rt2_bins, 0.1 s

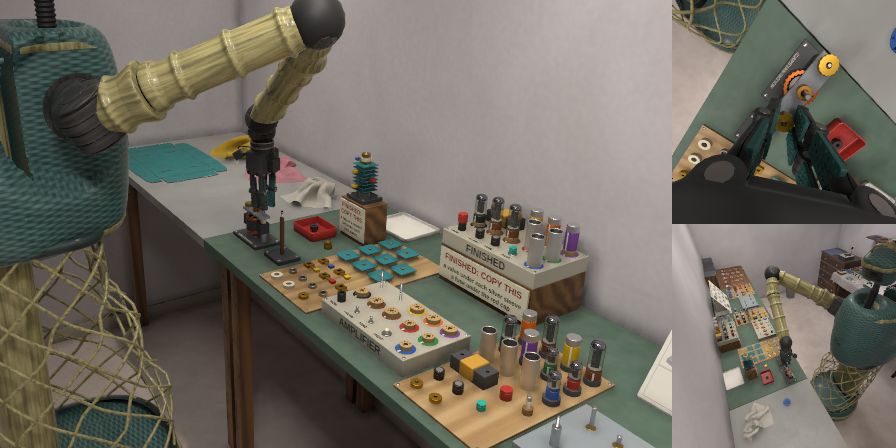R 534 -112 132, 0 0 -100, 92 40 0, 20. Base. Camera -320 -1737 819, 52 77 -38, 83 -55 2

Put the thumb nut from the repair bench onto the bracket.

0 128 128 128 128 129 128 228 128 128 128
